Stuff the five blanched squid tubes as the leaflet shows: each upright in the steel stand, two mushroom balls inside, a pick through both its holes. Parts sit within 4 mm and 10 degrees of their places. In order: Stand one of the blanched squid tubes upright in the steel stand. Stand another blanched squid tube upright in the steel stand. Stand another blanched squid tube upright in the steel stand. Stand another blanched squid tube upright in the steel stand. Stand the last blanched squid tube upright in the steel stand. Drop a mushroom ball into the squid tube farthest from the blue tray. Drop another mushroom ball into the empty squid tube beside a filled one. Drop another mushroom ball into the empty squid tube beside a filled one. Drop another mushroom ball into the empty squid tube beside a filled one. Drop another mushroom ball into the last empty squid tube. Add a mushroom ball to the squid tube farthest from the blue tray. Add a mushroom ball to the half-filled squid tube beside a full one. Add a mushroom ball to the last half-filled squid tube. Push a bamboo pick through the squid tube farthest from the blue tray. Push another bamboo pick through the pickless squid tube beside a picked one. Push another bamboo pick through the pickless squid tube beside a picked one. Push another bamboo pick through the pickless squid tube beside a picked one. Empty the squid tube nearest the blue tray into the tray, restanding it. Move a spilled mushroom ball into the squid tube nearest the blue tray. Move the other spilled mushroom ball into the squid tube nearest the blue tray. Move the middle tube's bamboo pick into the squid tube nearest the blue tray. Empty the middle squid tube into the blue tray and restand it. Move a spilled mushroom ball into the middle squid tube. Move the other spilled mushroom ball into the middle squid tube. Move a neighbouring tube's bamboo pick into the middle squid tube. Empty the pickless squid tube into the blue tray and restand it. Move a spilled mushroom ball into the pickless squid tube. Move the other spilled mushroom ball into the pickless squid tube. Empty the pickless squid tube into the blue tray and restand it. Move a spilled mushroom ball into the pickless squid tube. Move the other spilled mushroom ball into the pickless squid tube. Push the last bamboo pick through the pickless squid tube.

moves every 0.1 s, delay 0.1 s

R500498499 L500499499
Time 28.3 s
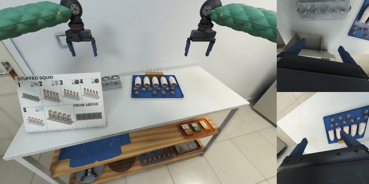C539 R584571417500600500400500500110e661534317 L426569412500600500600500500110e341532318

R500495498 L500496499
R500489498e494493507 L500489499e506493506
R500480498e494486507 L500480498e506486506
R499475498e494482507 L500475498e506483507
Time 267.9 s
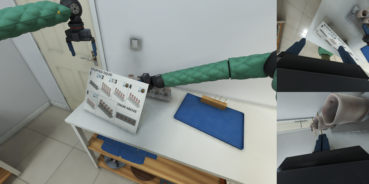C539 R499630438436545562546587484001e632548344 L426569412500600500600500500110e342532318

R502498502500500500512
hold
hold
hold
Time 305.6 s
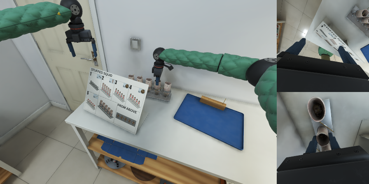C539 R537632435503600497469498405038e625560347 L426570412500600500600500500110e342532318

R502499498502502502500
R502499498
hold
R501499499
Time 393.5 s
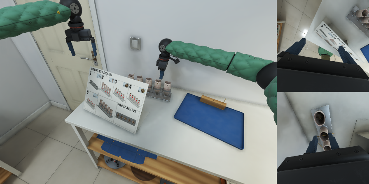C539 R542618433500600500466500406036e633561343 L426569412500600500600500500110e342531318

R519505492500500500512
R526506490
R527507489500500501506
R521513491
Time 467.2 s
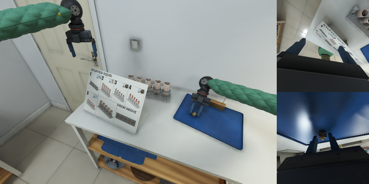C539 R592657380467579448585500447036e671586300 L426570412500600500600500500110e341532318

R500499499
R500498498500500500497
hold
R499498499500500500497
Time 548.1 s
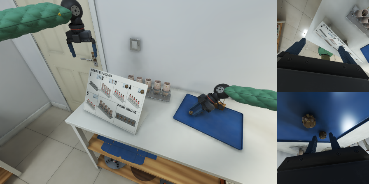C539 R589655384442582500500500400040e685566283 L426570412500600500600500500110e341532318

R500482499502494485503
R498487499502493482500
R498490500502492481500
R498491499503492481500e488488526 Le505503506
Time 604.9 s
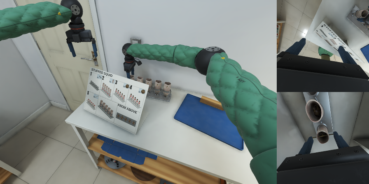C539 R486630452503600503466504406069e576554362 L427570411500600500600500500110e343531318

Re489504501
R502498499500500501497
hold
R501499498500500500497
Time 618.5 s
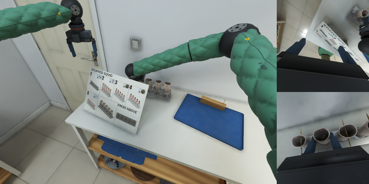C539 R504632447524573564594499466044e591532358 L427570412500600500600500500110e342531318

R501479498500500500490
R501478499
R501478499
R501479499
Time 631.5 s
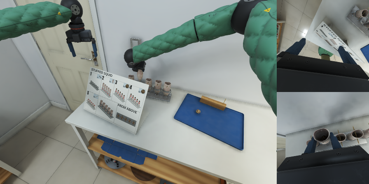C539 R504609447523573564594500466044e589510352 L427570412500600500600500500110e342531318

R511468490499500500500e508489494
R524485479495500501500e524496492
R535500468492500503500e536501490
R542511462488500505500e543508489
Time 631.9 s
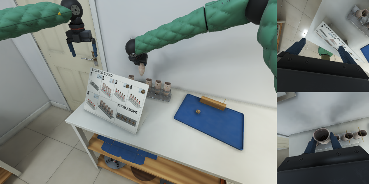C539 R507598444523574563594500466044e596503348 L427570412500600500600500500110e343531318

R541514461485500506500e543512489
R540515461483500506500e542515489
R540517460483500506500e542517487
R539518460483500505500
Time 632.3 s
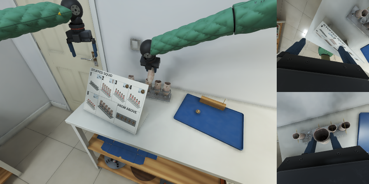C539 R523603429517585549594500466044e616504341 L427570412500600500600500500110e342531318

R538519460483500505500
R539520461483500506500
R539521461483501506500e537525485
R539522461483501506500e534524484
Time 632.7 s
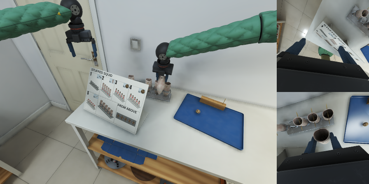C539 R538610413510596527594500467044e635511333 L426570412500600500600500500110e342531318

R537523461483500506500e532525484
R537525461483500506500e530528484
R536524462483500506500e528528484
R536526463483500506500e525529485
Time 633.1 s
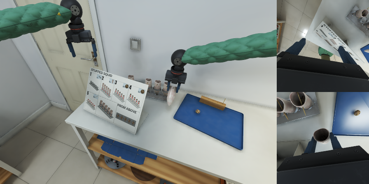C539 R556621395500600501594500466044e651520323 L426570412500600500600500500110e341532318

R536526463483500506500e525531484
R536527463483500506500e526542483
R534526465485500505500e523540483
R533526467489500504500e519531483
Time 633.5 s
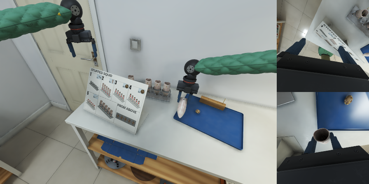C539 R570633380492597477594500466044e664533314 L426570412500600500600500500110e341532318

R526523474493500503500e512520488
R516519484491500503500e501514501
R506517494487500504500
R499513501485500505500
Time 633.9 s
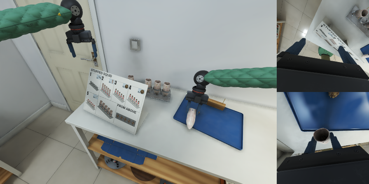C539 R581642370487593465594501466044e671542306 L426570412500600500600500500110e341532318

R498512501484500505500
R499510500484500505500
R500508500484500506500e482516523
R501505500485500506500
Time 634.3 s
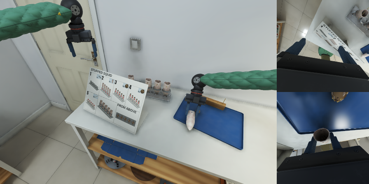C539 R581649370480580443594500466044e666548313 L426570412500600500600500500110e342531318

R501504501485500505500
R501502501485500503500
R500501501484499501500
R500498501485498498500e474512527
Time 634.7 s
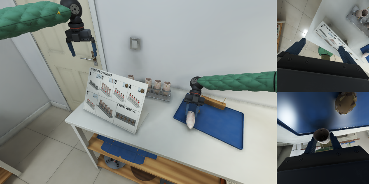C539 R582651371474563427594499466044e661553320 L426569412500600500600500500110e341531318

R500497501485498494500
R501496501487497490500
R501497500488496488500e469504528
R500496500489495487500
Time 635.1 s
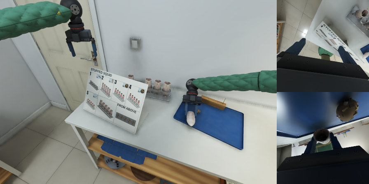C539 R582650371481548414594485470044e653556328 L426570412500600500600500500110e341531318

R500497500491495486500
R500498499493495486500
R501498498495495485500
R501498498496495487500e474501519
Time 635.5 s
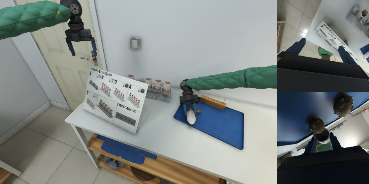C539 R582649372495538408591463480044e644555335 L426569412500600500600500500110e342531318

R500498499496496489500
R500499499497497492500
R500500499498498495500
R501499499499499497500
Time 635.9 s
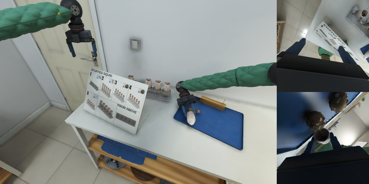C539 R583651372506533406584447488044e638555340 L426570412500600500600500500110e341532318

hold
hold
hold
hold
R500498499
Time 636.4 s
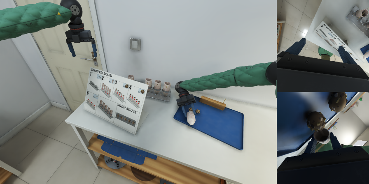C539 R583650372508532405583445489044e637555341 L426570412500600500600500500110e341531318

hold
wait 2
R501485499
R500470499e499487500
R499456500e494472503
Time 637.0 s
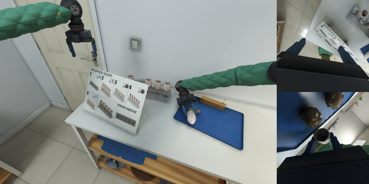C539 R583647371508532405583445489044e637554340 L426570412500600500600500500110e341531317

R495449503501500500500e486460506
R485454512506499500500e480464509
R475462521511497500500e478474510
R474472522515496500500e480480509
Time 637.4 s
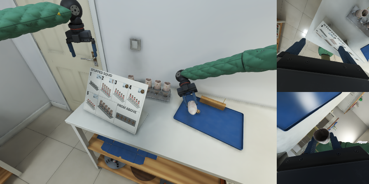C539 R580630374508535407583446487044e636537340 L426570412500600500600500500110e341532318

R478479520518496499500e483479506
R480481519519496499500e484480505
R479481519520496499500e485481504
R479482519519496500500e485483504
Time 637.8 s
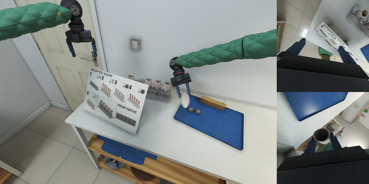C539 R568619384515560421583449478044e631525340 L426570412500600500600500500110e342531318

R479482520519496500500e484483504
R479483521520496499500e483484505
R478483522520496499500e483486505
R477483523520496500500e485491505
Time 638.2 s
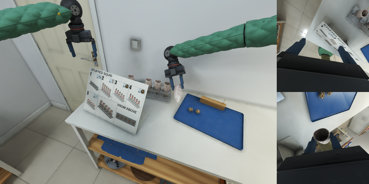C539 R559613394520579442584456469044e627516339 L426570412500600500600500500110e342532318

R478485522519496500500e491503506
R477485523519495500500e489502507
R477486523519495499500
R475486524520496499500
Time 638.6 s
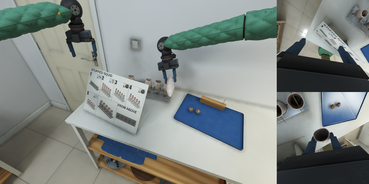C539 R549607404523592468586465464044e625512339 L426570412500600500600500500110e342531318

R474487524520496499500
R475488524520496500500e478491507
R475489525520495500500e476491508
R475490526520495500500e476493508
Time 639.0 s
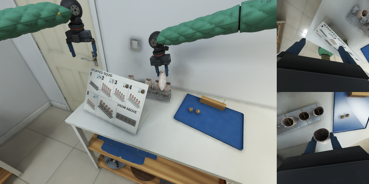C539 R539603413526596493588473461044e618505340 L426570412500600500600500500110e342531318

R474492525520496499500
R474493525520496499500
R473493526520496499500
R474494526520496500500e471499511
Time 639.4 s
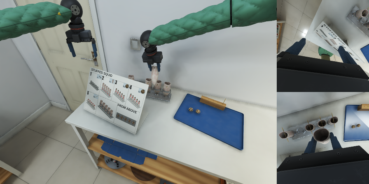C539 R528599424526594522590484460044e610500342 L426570412500600500600500500110e342531318

R473495525520495500500e471502512
R473496525520495499500e478517516
R472500525519496499500e478526519
R469506529516497500500e469526520
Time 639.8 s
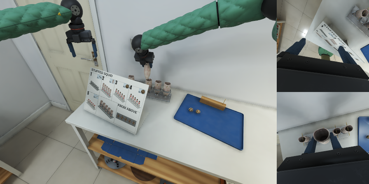C539 R515598437525582552593495464044e601500345 L426570412500600500600500500110e342531318

R468512528512497500500e461524520
R479524518507498500500e469526518
R493532505
R502527499501500500500
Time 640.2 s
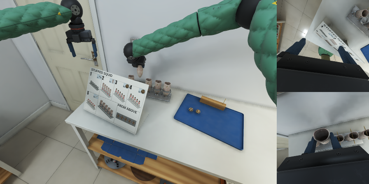C539 R504605447523573564594500466044e590507351 L427571412500600500600500500110e343531318

R503514498
R503508498
R502508498
R500509499
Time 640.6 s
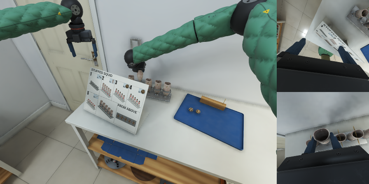C539 R504612447523573564594500466044e589512353 L427570412500600500600500500110e342531318

R500508499
R501506499
R502503498
R502502498
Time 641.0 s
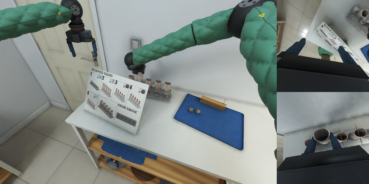C539 R504616447523573564594500466044e589514354 L427570412500600500600500500110e343531318

R501501498
hold
hold
hold
hold
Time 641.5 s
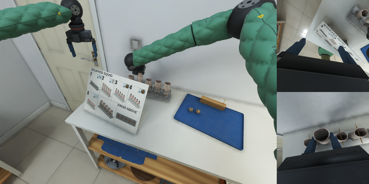C539 R504617447523573564594500466044e589515354 L427570412500600500600500500110e342531318

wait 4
R501502499
R501506499
R502509499
R502510499e497522507
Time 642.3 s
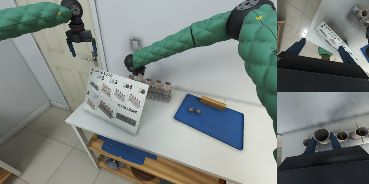C539 R504619447523573564594500466044e588516355 L427570412500600500600500500110e342531318

R501512499e501530508
R501513499e500530508
R502512499
R502512499
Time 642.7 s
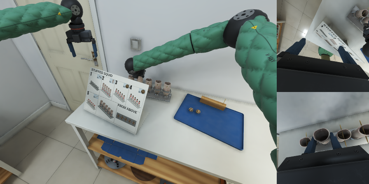C539 R504624447523573564594500466044e590523356 L427570412500600500600500500110e342531318

R501510499
R500508498
R501507498
R501506499
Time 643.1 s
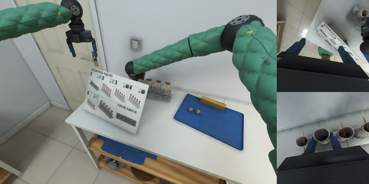C539 R504630447523573564594500466044e590527357 L427571412500600500600500500110e342531318

R501503499
hold
hold
hold
R501502499
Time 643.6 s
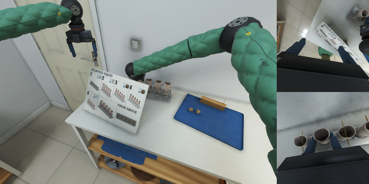C539 R504631447523573564594500466044e589528358 L427571412500600500600500500110e342531318

R501506499
R501507499
R501505499
R501503498
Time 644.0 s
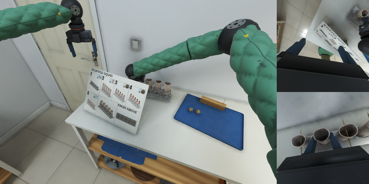C539 R504634447523573564594500466044e589530358 L427571412500600500600500500110e342531318

R501501498
hold
R501499499500500500513
hold
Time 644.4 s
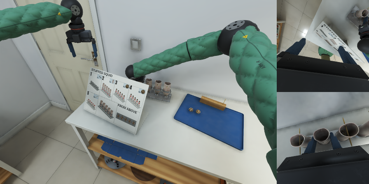C539 R504635447523573564594500466044e589531358 L427571412500600500600500500110e342531318

hold
hold
R501497498
R501485497e495496500
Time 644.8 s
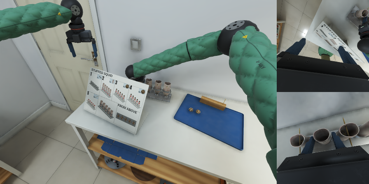C539 R504635447523573564594500466057e589531358 L427571412500600500600500500110e342531318

R501471496
R503457494
R508454490500501501500
R524463483497503504500e525485490
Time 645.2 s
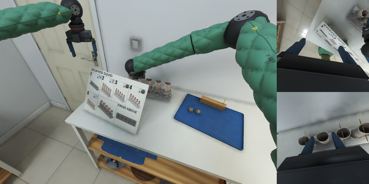C539 R505622445523573564594500466057e591524356 L427570412500600500600500500110e343531318

R539479477494506508497e539493487
R544491476492509512500e546503486
R540496477491510514500e544510486
R536498478490510514500e542513486
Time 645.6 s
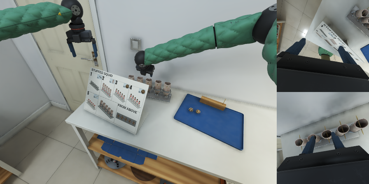C539 R519615436519581556590509457054e608518350 L427570412500600500600500500110e342531318

R534499478490510514500e540514485
R533500478490511514500
R534501478490511514497
R534502478490510514500
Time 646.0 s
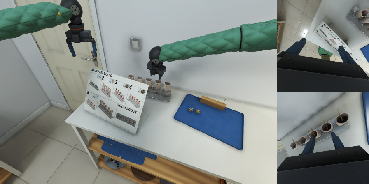C539 R533614427508591541579519442054e627521341 L426570412500600500600500500110e342531318

R534503478490510514500
R534505479490510514500e535519479
R533506479490510514500e533519478
R533507479490510515500e533520476
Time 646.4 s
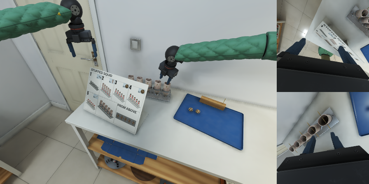C539 R546616419494596528565525428051e645527331 L426570412500600500600500500110e341532318

R533508479490510515500
R533509479490510515500
R532511479490510514497
R531511480490510514500
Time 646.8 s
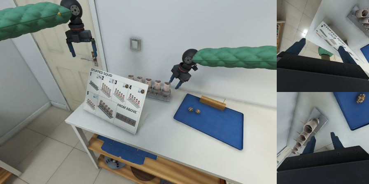C539 R560620411477596516548526416051e661535318 L426570412500600500600500500110e341531318

R530512480490510514500e523522475
R530513481490510514500e521521475
R529513481491511514500e519520475
R529515481490511514500
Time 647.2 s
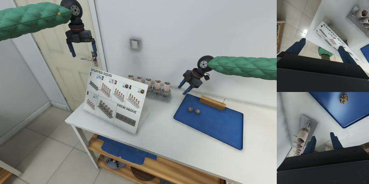C539 R572626403459591508530521407048e672544305 L426570412500600500600500500110e341531318

R529515481490510515500
R527515482490510515497
R528517482491510514500
R529519482491510514500e510518480
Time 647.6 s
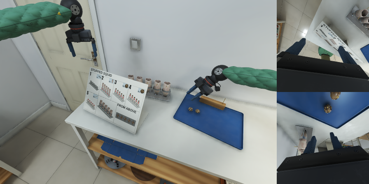C539 R584633396442581503511512401045e681553291 L426570412500600500600500500110e341531318

R529519483491510513500e508516482
R530523482493508511500e507516483
R527524483496504507500e504512490
R517520489e500509499
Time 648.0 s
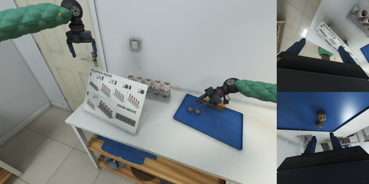C539 R597644389429570503497501400045e686560280 L426571412500600500600500500110e341532319

R504513496499500500500
R499507499
hold
hold
